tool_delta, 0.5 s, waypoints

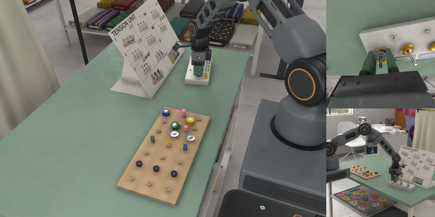R 122 650 1043, 0 100 -1, 19 0 98, 27. Base. Camera 701, -3 63 77, 100 4 0

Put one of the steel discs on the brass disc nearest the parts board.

R500500505500500500511 B500500500
